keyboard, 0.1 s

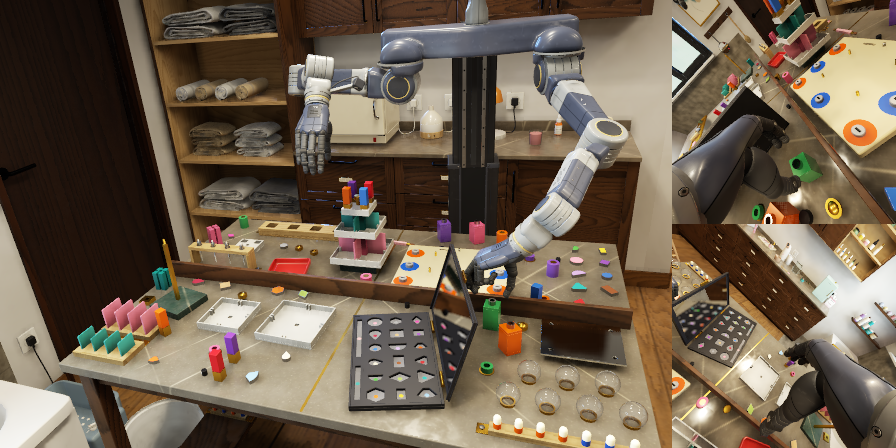R -66 384 1244, -1 100 -4, -18 -4 -98, 96, tips 15 -12 123, 21 106 124, 4 106 125, -13 107 122, -28 104 102. L 292 651 1038, -4 100 2, 90 4 -43, 52, tips 15 -14 125, 24 -80 126, 6 -80 125, -10 -40 66, -21 -39 60. Base. Camera 752, -4 40 91, 100 9 0

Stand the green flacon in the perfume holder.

-
